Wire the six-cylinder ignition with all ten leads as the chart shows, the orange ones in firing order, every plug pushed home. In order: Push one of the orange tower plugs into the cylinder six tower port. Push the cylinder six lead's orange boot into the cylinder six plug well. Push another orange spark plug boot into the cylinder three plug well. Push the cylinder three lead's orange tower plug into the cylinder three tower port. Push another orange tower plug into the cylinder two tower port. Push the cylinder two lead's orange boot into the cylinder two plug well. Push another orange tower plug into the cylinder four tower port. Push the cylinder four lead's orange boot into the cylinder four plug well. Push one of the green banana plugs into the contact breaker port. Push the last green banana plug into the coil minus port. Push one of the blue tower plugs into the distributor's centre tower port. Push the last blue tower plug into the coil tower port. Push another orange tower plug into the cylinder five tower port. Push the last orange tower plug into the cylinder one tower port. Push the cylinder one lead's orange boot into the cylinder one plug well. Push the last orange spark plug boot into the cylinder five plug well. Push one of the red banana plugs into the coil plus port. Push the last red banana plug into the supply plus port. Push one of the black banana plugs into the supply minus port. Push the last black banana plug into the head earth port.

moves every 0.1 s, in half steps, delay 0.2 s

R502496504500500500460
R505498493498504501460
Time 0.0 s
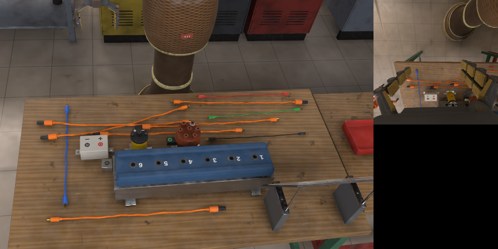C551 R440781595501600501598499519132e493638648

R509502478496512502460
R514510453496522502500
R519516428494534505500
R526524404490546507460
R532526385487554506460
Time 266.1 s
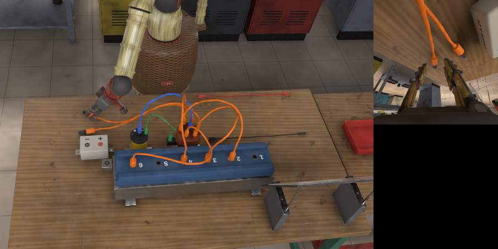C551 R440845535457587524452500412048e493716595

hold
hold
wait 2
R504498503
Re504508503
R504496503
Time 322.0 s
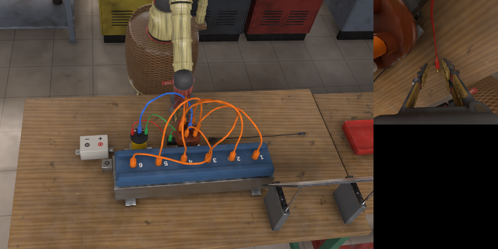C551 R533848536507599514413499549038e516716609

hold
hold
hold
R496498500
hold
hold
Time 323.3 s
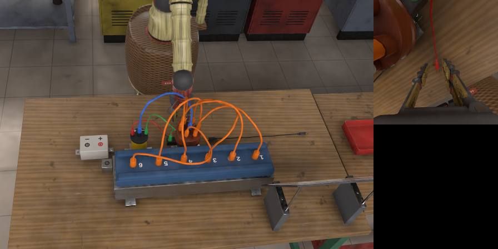C551 R532848536507599514413499549038e516715608

R496508504497496499500
R496506504
R496506502
R498508501
R498508501
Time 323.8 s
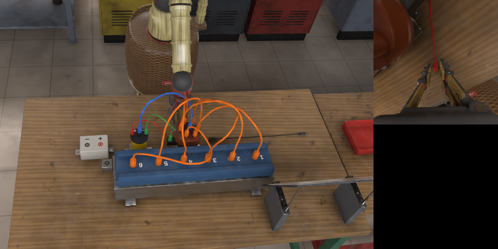C551 R532851536507599513412500547020e516716607

R499508503
R499506503
R499508503
R498508501
R498498501
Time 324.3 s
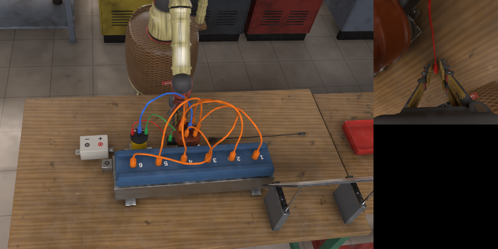C551 R532854536507599513412500547020e516717606

hold
hold
hold
hold
hold
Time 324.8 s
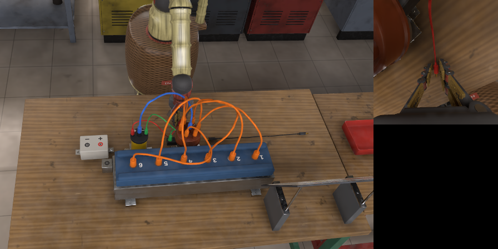C551 R532854536507599513412500547020e516717606

hold
R499500503500500500480
hold
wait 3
R498498501
hold
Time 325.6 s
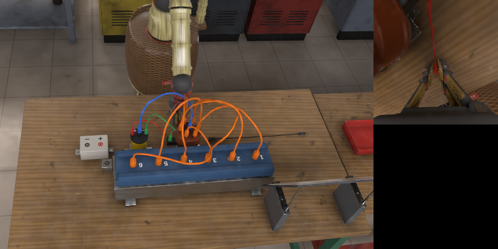C551 R532854536506599513412499547013e516718606

hold
Re500494491
hold
hold
R496492502
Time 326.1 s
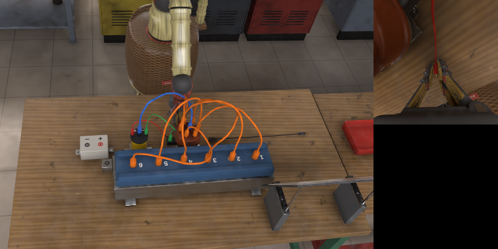C551 R532854536507599514412500547011e516717605

R496482502
R494466501498500501500
R486454498495500503500
R468442498487500509500
R446434500479502515500
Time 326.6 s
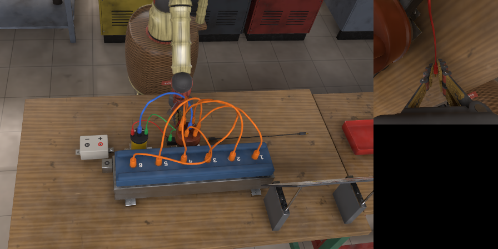C551 R531851536506599513412500547011e516715607

R425428506469502522500
R410424512461502529500
R403420520457502531500
R399418522456504533500
R399426517458504532500
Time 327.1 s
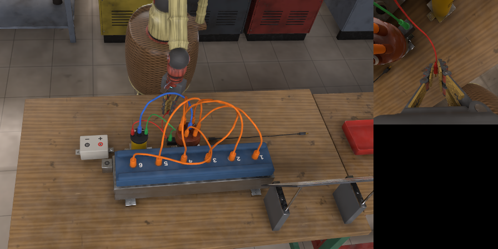C551 R515834536491599488412498548011e512705630

R401436507460504531500
R403450490462504531500
R409464474461504529500
R418478465463504525500
R435492459469502522500
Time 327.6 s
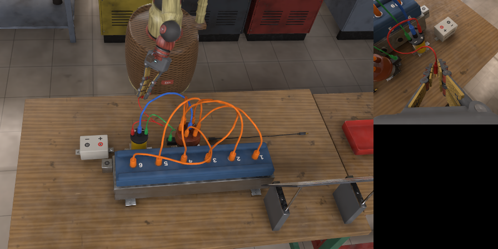C551 R489816539466581452415495552011e509707661

R445504454472502521500e498496443
R451508451472504521500e496498426
R454512449471504519500
R463518445471502519500
R467522443471500519500
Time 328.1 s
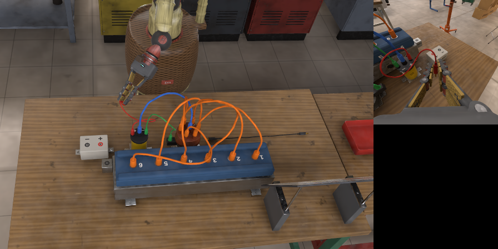C551 R471814526450556434417493556011e510709652

R469526442473500518500
R471528443475500517500
R474530444475500517500
R476532447476500514500e485560389
R476534452481500512500e482554393
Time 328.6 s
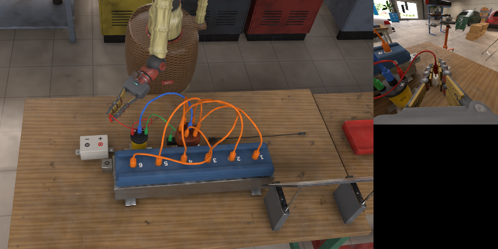C551 R462821510442530424419493559011e507715623

R477530458488500508500e485542411
R481522471
R487514484
R492506493
R496504496
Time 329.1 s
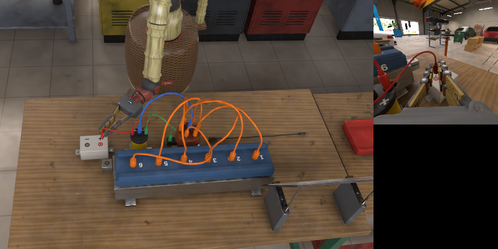C551 R456829498440514421420494560011e503727600

hold
hold
hold
hold
hold
